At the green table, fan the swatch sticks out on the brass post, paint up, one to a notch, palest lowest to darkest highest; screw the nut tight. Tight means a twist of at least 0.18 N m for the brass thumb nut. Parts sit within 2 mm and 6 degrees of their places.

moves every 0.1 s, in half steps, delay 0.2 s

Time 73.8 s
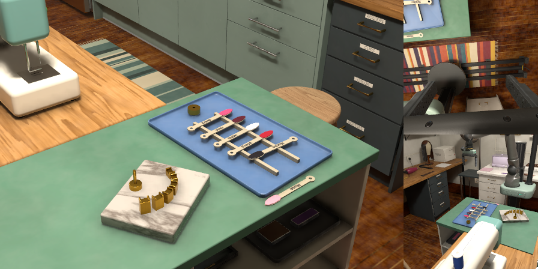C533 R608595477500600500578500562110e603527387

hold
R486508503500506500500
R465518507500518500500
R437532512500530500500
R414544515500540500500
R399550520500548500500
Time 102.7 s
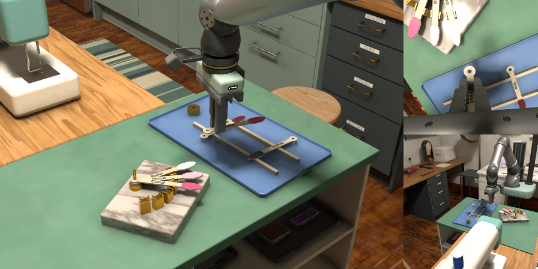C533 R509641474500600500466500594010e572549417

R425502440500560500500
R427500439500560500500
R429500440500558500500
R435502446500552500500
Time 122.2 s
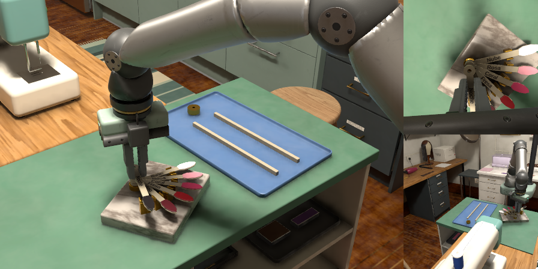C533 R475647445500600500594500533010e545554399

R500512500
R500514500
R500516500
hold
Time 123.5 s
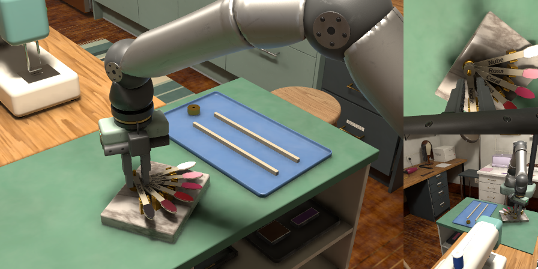C533 R475651445500600500595500532018e544556399

R510458534502496501537
R521468571506494502500
R530482598508492501500
R532492608507490503500
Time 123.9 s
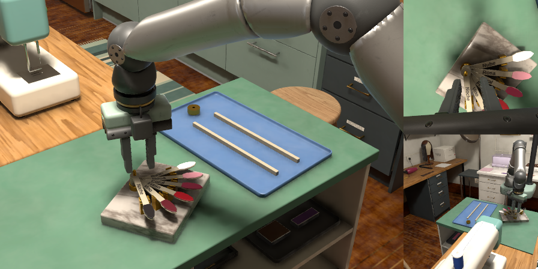C533 R477644450499600501594500534044e546554400

R533500612507490503500
R533500612507492503500
R532500610507490503500
R533500612507490503500
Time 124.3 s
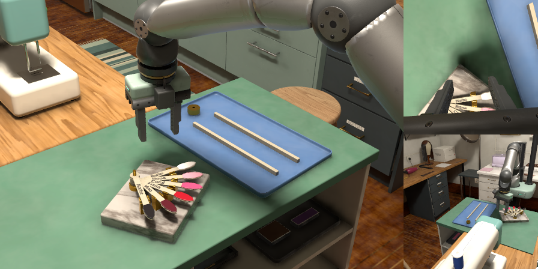C533 R484643475497600507591500541055e549558410

R533500612509490504500
R533502612509490506500
R534502610507492505500
R534502610507492505500
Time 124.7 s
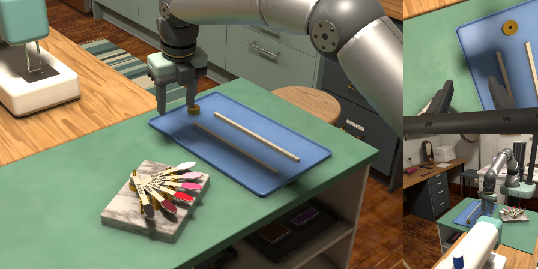C533 R491643499494599512588500548055e551568422

R527510595507492503500
R521522573507494503500
R512534546506496502500
R506540522
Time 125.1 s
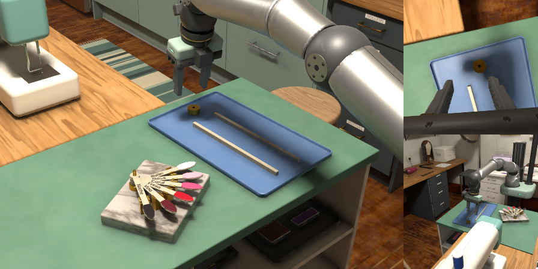C533 R498644522490598516585500553055e554586436

R501534509
hold
R500502500
hold
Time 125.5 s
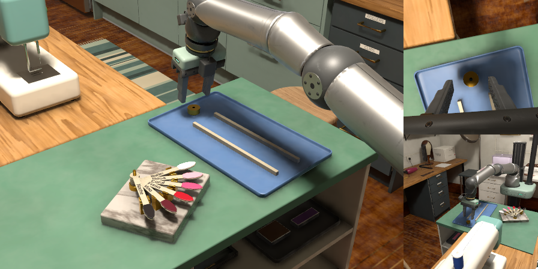C533 R499652526489598517584500554055e555596440

hold
R500514500500500500491
R500528500
R500532500
